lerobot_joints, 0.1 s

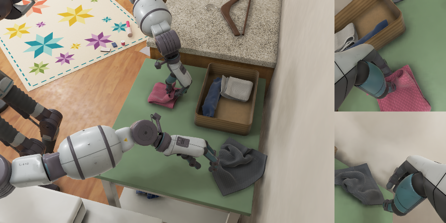R joints 95 44 -70 86 23 -46 59, 984 -252 112, 44 0 -90, 90 1 44, 30, tips 21 33 153, 30 83 155, 6 83 155. L joints 111 38 -93 91 72 -73 54, 786 123 40, -38 1 -93, -93 3 38, 0, tips 22 -48 153, 29 -69 154, 6 -66 153. Torso joints 408. Camera 1004 -855 1079, -16 63 -76, 97 23 -1
{"right_j1.pos": 94.8, "right_j2.pos": 44.4, "right_j3.pos": -70.3, "right_j4.pos": 85.9, "right_j5.pos": 22.5, "right_j6.pos": -45.7, "right_j7.pos": 59.2, "right_grip.pos": 25, "right_thumb_x.pos": 21.4, "right_thumb_y.pos": 32.7, "right_thumb_z.pos": 153.3, "right_index_x.pos": 29.8, "right_index_y.pos": 83.4, "right_index_z.pos": 154.6, "right_middle_x.pos": 5.8, "right_middle_y.pos": 83.5, "right_middle_z.pos": 154.7, "left_j1.pos": 111.5, "left_j2.pos": 37.7, "left_j3.pos": -92.8, "left_j4.pos": 90.7, "left_j5.pos": 71.5, "left_j6.pos": -73.4, "left_j7.pos": 54.2, "left_grip.pos": 0, "left_thumb_x.pos": 21.9, "left_thumb_y.pos": -47.5, "left_thumb_z.pos": 152.6, "left_index_x.pos": 29.0, "left_index_y.pos": -68.8, "left_index_z.pos": 153.7, "left_middle_x.pos": 5.5, "left_middle_y.pos": -65.9, "left_middle_z.pos": 153.5, "t1.pos": 408.5}

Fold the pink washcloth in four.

{"right_j1.pos": 94.8, "right_j2.pos": 44.4, "right_j3.pos": -70.3, "right_j4.pos": 85.9, "right_j5.pos": 22.5, "right_j6.pos": -45.6, "right_j7.pos": 59.2, "right_grip.pos": 26, "right_thumb_x.pos": 21.4, "right_thumb_y.pos": 32.3, "right_thumb_z.pos": 153.7, "right_index_x.pos": 29.8, "right_index_y.pos": 82.5, "right_index_z.pos": 154.6, "right_middle_x.pos": 5.8, "right_middle_y.pos": 83.9, "right_middle_z.pos": 154.9, "left_j1.pos": 111.4, "left_j2.pos": 37.5, "left_j3.pos": -92.8, "left_j4.pos": 90.4, "left_j5.pos": 71.4, "left_j6.pos": -73.3, "left_j7.pos": 54.1, "left_grip.pos": 0, "left_thumb_x.pos": 23.4, "left_thumb_y.pos": -66.6, "left_thumb_z.pos": 145.5, "left_index_x.pos": 28.9, "left_index_y.pos": -56.9, "left_index_z.pos": 148.9, "left_middle_x.pos": 6.1, "left_middle_y.pos": -60.4, "left_middle_z.pos": 150.7, "t1.pos": 408.5}
